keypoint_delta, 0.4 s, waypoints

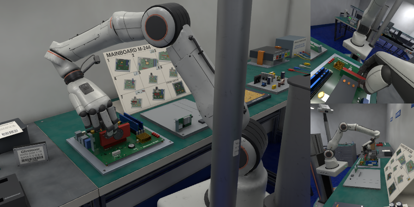R -179 460 905, 16 98 11, 62 -1 -79, 9, tips 22 51 176, 34 82 178, 8 82 177, -14 61 79, -31 60 72. Base. Camera 534, -1 38 93, 100 4 0

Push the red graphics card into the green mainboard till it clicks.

R500497501496501503503501494t500497500i500503500m499502500r500500500l501499500 B500500500
